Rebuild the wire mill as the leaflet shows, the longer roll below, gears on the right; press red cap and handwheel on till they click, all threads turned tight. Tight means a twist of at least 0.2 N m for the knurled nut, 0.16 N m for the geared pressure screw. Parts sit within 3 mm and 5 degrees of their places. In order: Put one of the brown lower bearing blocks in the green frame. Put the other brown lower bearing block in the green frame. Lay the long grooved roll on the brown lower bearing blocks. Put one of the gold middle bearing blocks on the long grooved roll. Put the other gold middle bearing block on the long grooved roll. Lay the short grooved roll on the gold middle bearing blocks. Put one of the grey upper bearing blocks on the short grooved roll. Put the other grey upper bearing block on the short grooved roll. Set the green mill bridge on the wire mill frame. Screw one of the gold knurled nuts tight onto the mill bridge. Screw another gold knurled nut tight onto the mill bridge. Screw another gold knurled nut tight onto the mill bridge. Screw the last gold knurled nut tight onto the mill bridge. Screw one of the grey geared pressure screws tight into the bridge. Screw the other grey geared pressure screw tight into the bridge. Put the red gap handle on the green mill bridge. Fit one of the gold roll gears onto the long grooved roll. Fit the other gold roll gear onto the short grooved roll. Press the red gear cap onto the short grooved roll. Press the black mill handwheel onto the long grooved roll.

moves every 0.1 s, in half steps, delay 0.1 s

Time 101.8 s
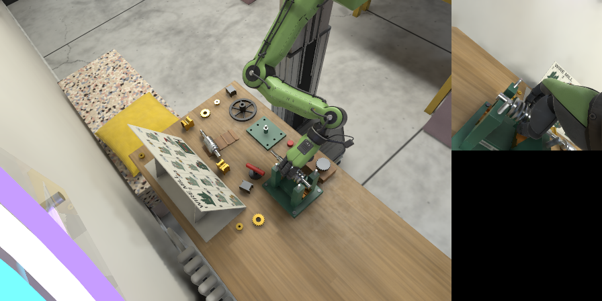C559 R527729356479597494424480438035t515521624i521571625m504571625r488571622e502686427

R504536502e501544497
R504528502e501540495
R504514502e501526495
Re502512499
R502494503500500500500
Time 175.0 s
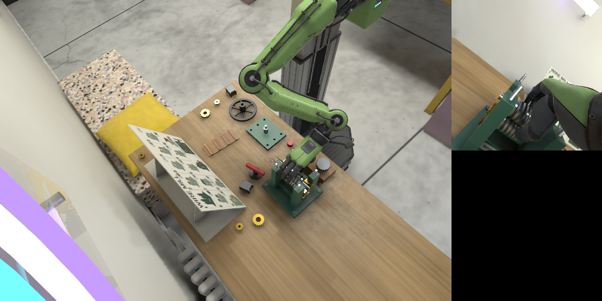C559 R527732355468593480430462439053t515513624i521580626m504581626r487581621e498681418

hold
hold
R500496500
R500486500e500488500
R501470502e500472500
R501454502e502458499
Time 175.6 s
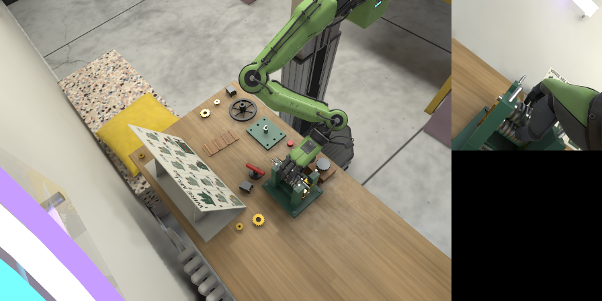C559 R527731355468592480430462440053t515513624i521580626m504581626r487581621e498681418

R500444500e501452497
R498446501e501452497
R498450501e499454498
R498454501e500456500
R498452501e500456500
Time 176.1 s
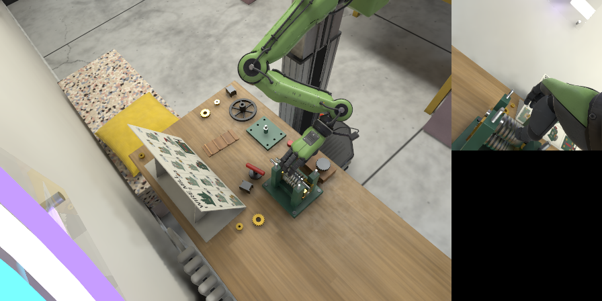C559 R528718355467592479430461440053t515513624i521580626m504581626r487581621e498668417

R498456501e500456500
R500468500e500460504
R500484500e500478504
hold
R500500500
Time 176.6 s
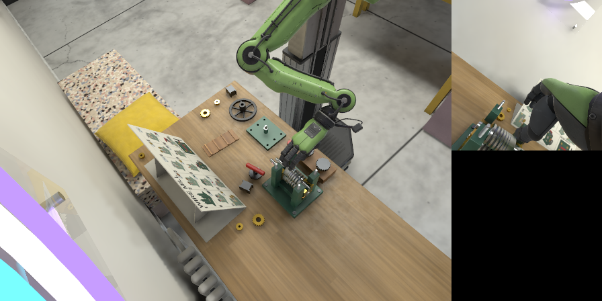C559 R527709355468592480430462440053t515513624i521580626m504581626r487581621e498658418

hold
hold
R492494498505500509500t500503500i500497500m500497500r500498500
R479490496513496518500t500505500m500498500r500497500
R464488505520490530500t501516498i500491499m500495499
